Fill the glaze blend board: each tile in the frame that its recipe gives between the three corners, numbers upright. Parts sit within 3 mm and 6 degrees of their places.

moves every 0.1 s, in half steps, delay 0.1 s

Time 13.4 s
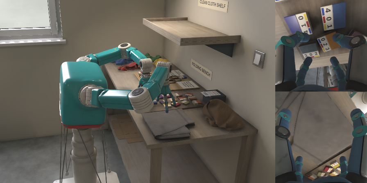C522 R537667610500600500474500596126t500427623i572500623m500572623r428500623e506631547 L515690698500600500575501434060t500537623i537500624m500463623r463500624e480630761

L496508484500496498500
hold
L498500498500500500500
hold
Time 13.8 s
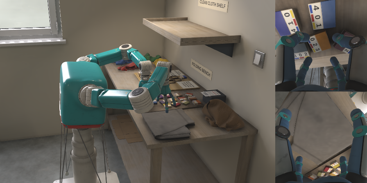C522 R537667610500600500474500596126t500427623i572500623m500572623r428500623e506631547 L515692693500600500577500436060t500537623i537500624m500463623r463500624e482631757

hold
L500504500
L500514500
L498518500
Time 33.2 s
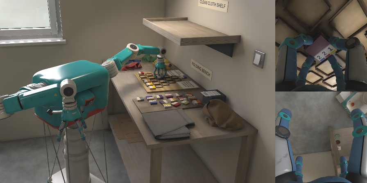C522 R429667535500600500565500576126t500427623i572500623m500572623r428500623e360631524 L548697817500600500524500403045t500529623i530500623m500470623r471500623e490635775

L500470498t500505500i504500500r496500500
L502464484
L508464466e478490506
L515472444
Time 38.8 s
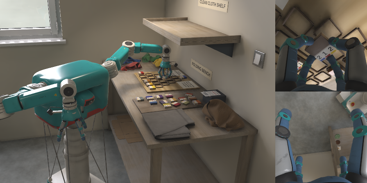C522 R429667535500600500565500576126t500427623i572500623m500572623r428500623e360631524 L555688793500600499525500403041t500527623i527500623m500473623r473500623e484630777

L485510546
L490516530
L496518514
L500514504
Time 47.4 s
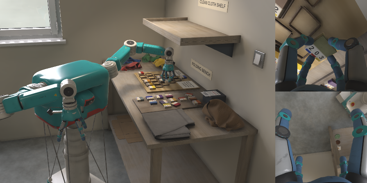C522 R429667535500600500565500576126t500427623i572500623m500572623r428500623e360631524 L559688774500600500596500527042t500527623i527500623m500472623r472500623e488628775

L487510548500484500500
L492516530502490500500
L496518514
L498514506500498500500
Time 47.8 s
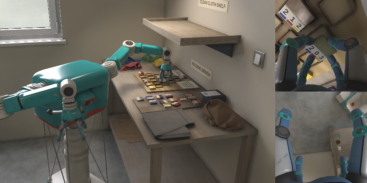C522 R429668535500600500565500576126t500427623i572500623m500572623r428500623e360631524 L557692783500600500593500537042t500527623i527500623m500472623r472500623e485629777

L498506502
hold
hold
hold
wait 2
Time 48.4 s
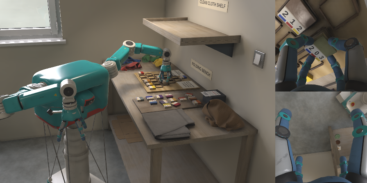C522 R429667535500600500565500576126t500427623i572500623m500572623r428500623e360631524 L556693783500600500593500537042t500527623i527500623m500472623r472500623e485629777

L500498498
hold
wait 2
L500502502500502500500
L502508502500504500500
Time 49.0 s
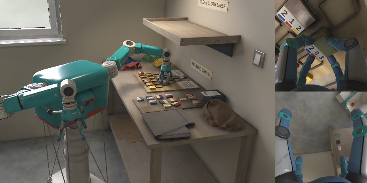C522 R429667535500600500565500576126t500427623i572500623m500572623r428500623e360631524 L557694783500600500593500537042t500527623i527500623m500472623r472500623e485629776

L502512502500504498500
L500512502
L498508502
L500504500
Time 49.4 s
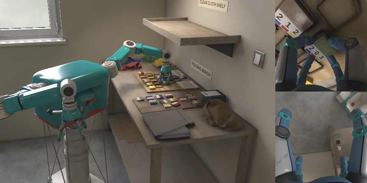C522 R429667535500600500565500576126t500427623i572500623m500572623r428500623e360631524 L557697784500600500594500535042t500527623i527500623m500472623r472500623e486629776

L500502500
hold
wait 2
L498498500t500495498i493500498m500508498r508500498
L498500500t500501500i499500500m500501500r501500500
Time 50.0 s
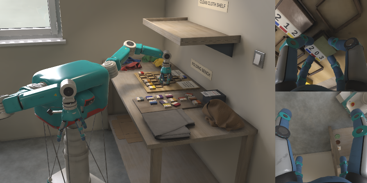C522 R429667535500600500565500576126t500427623i572500623m500572623r428500623e360631524 L557697783500600500594500535042t500527623i527500623m500472623r472500623e486630776

Lt500502500i501500500m500499500r498500500
L500494502t500503500i503500500m500497500r497500500
L500482502t500503500i504500500m500496500r496500500
L500470498500498500500t500505500i505500500m500495500r496500500
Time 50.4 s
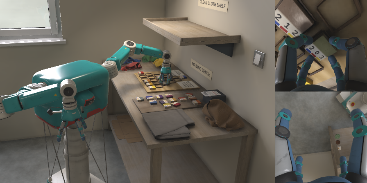C522 R429667535500600500565500576126t500427623i572500623m500572623r428500623e360631524 L557697784500600500594500535047t500530623i530500623m500470624r470500623e486629776

L502464482500490500500m500497500
L510464464500480500500i502500500
L519472440500466502500e514500492
L523482420498454502500
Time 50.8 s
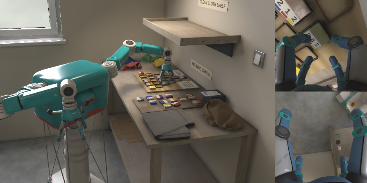C522 R429667535500600500565500576126t500427623i572500623m500572623r428500623e360631524 L559690778500600500589500545055t500534623i534500623m500466624r467500624e486628776

L527490408498446500500
L529496402500440500500
L529498398500440500500
L529498398500440500500
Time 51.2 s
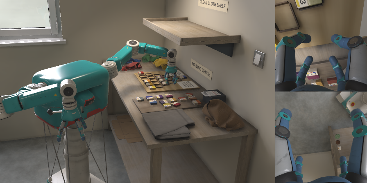C522 R429667535500600500565500576126t500427623i572500623m500572623r428500623e360631524 L565688757500600500563500578055t500534623i534500623m500466624r466500624e493627772

L531496400498438500500
L531496400498438500500
L529498400498440500500
L529498400500440500500
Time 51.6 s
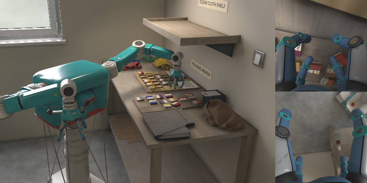C522 R429667535500600500565500576126t500427623i572500623m500572623r428500623e360631524 L573688732500600500517500599055t500534623i534500623m500466624r466500624e507626762

L527498406500442500500
L525500414498448500500
L521502432498460500500e534500456
L515506450500470500500e526496462
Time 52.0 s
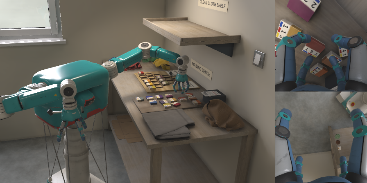C522 R430668535500600500565500576126t500427623i572500623m500572623r428500623e360631524 L578689715500600500482500598055t500534623i534500623m500466624r466500624e516627753

L508508470500480500500
L504510486500490500500
L500506496500496500500
hold
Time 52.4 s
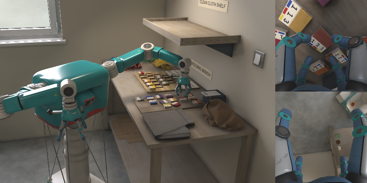C522 R430668535500600500565500576126t500427623i572500623m500572623r428500623e360631524 L580692709500600500469500595055t500534623i534500623m500466624r466500624e520627747

hold
hold
hold
L500512500
L498526500
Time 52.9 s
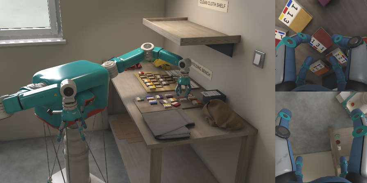C522 R429668535500600500565500576126t500427623i572500623m500572623r428500623e360631524 L580692709500600500469500595055t500534623i534500623m500466624r466500624e520627747

L498530502
L498526502t500495500i495500500m500505500r505500500
L498518500498500500500t500494500m500506500r506500500
L498510500t500494500i495500500
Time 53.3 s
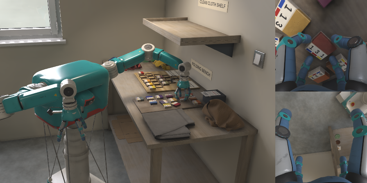C522 R429668535500600500565500576126t500427623i572500623m500572623r428500623e360631524 L580698709500600500469500595051t500532623i532500623m500468624r468500624e521628747

Lt500494500i495500500m500506500r506500500
Lt500497500i495500500m500506500r505500500
Lt500497498i495500498m500506498r506500498
Lt500493497i490500496m500511496r511500496
L500496500t500489495i484500494m500517493r516500493
L500480500t500489496
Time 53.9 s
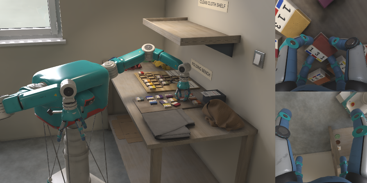C522 R430668535500600500565500576126t500427623i572500623m500572623r428500623e360631524 L580699709500600500469500595042t500527623i528500623m500473623r473500623e521629747

L498462502
L494454510500504500500
L490454520500508500500
L484464540500514498500
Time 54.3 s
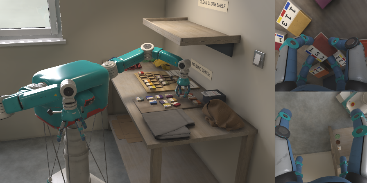C522 R429668535500600500565500576126t500427623i572500623m500572623r428500623e360631524 L579692710500600499471500596041t500527623i527500623m500473623r473500623e520627748

L475478558500524498500
L467488578500532500500
L461496592502536500500
L459498596502540500500
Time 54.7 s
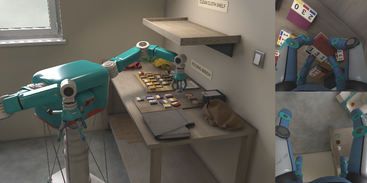C522 R430668535500600500565500576126t500427623i572500623m500572623r428500623e360631524 L572688726500600500494500600041t500527623i527500623m500473623r473500623e509626761

L459498596500540500500
L459498598500540500500e439506547
L457498598500540500500e440510543
L457498596500540500500e440508537
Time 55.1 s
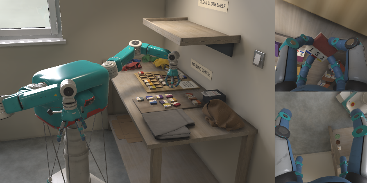C522 R429667535500600500565500576126t500427623i572500623m500572623r428500623e360631524 L564688745500600500521500598041t500527623i527500623m500473623r473500623e498627769

L459498596502540500500e442506531
L459498596502540500500e446508527
L459498596500540500500
L459498598500540500500
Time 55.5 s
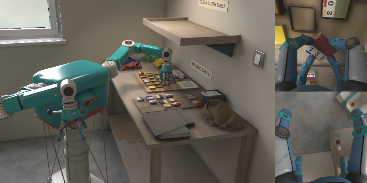C522 R429667535500600500565500576126t500427623i572500623m500572623r428500623e360631524 L555688766500600500549500587041t500527623i527500623m500473623r473500623e485628776

L459498596502540500500
L459498596502542500500e460512514
L459498596500542500500e464516512
L459498596500540500500e470514510
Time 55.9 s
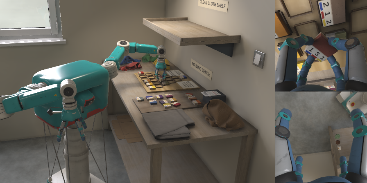C522 R429668535500600500565500576126t500427623i572500623m500572623r428500623e360631524 L546689787500600500573500568041t500527623i527500623m500473623r473500623e475630780

L459496596502540500500e476510508
L459498596502540500500e484510506
L459500594500540500500e494512504
L465502582500536500500
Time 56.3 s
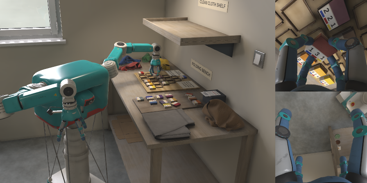C522 R429668535500600500565500576126t500427623i572500623m500572623r428500623e360631524 L536689811500600500592500540041t500527623i527500623m500473623r473500623e470633782

L473504566502528500500
L482510544502520500500
L488516526500512500500
L494516514500506500500
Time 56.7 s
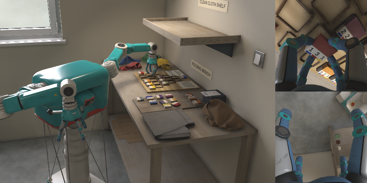C522 R429667535500600500565500576126t500427623i572500623m500572623r428500623e360631524 L531691821500600500597500525041t500527623i527500623m500473623r473500623e471635782

L498514506
hold
L500500500
L500498500
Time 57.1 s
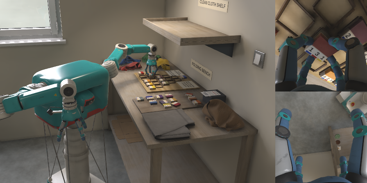C522 R429667535500600500565500576126t500427623i572500623m500572623r428500623e360631524 L531694822500600500597500524041t500527623i527500623m500473623r473500623e471636782

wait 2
L500504500
L500508498500502498500
L500512498
L498512500500500500500
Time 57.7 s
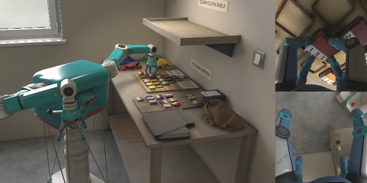C522 R429667535500600500565500576126t500427623i572500623m500572623r428500623e360631524 L531695822501600500597499523041t500527623i527500623m500473623r473500623e471637782

L500510500
L500506500
hold
hold
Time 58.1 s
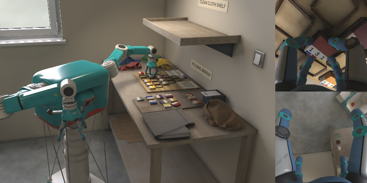C522 R429667535500600500565500576126t500427623i572500623m500572623r428500623e360631524 L531698822500600500597500523041t500527623i527500623m500473623r473500623e471638782

L500498502
hold
hold
Lt500492498i489501496m500512495r511501496
L500500500t500497499i496500499m500504499r504500499
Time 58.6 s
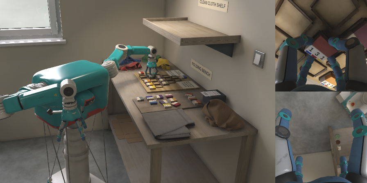C522 R429667535500600500565500576126t500427623i572500623m500572623r428500623e360631524 L531698822500600500597500523041t500527623i527500623m500473623r473500623e471638782

L500498500t500501500i501500500m500499500r499500500
L498494500t500502500i502500500m500498500r498500500
L498484500t500503500i503500500m500497500r497500500
L500470498500502500500t500504500i504500500m500496500r496500500
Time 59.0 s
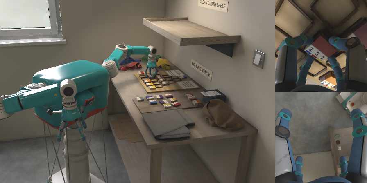C522 R429667535500600500565500576126t500427623i572500623m500572623r428500623e360631524 L531697822500600500597500523046t500530623i530500623m500470623r471500623e471637782

L508462486500512500500i504500500m500495500r496500500
L518462470500524500500t500503500m500497500e500492498
L529472450500540500500r498500500
L539482434500554500500
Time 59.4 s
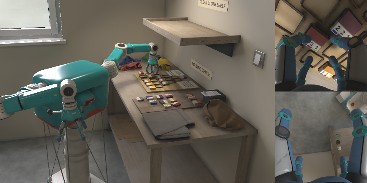C522 R429668535500600500565500576126t500427623i572500623m500572623r428500623e360631524 L534690817500600500599500510053t500533623i533500623m500467623r467500623e471635782

L547490423500564500500
L549494417500568500500
L551496415500570500500e526504494
L549498417500570500500
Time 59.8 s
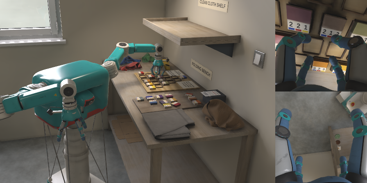C522 R429667535500600500565500576126t500427623i572500623m500572623r428500623e360632524 L544688800500600500592500462054t500534623i534500623m500466623r467500623e474633781

L551498417500570500500
L549498415500568500500
L549498415498568498500e544500484
L551498417498568498500e548498481
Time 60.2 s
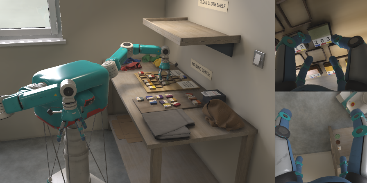C522 R429668535500600500565500576126t500427623i572500623m500572623r428500623e360631524 L556688781500600500560500420054t500534623i534500623m500466623r467500623e482633778

L551496417500570500500e552494475
L549496415500570500500
L549496415500568500500
L551498417500568500500
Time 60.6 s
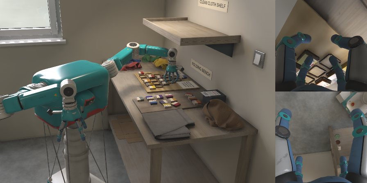C522 R429668535500600500565500576126t500427623i572500623m500572623r428500623e360631524 L567688762500600500511500401054t500534623i534500623m500466623r467500623e494631773

L551498417500570498500
L549496417500570498500
L549496417500570500500
L549498417500570500500
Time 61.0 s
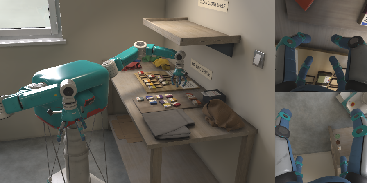C522 R429667535500600500565500576126t500427623i572500623m500572623r428500623e360631524 L578688743500600500458500409054t500534623i534500623m500466623r467500623e507627763

L551498417500570498500
L549496417500568498500
L545498420500564500500e547498425
L543500428500560500500e543502424
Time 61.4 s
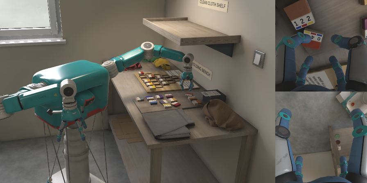C522 R429668535500600500565500576126t500427623i572500623m500572623r428500623e360631524 L590688725500600500418500442054t500534623i534500623m500466623r467500623e519625747

L535502442500548498500e535508438
L522508460500536498500e524510456
L514510476500522500500
L508510488500512500500
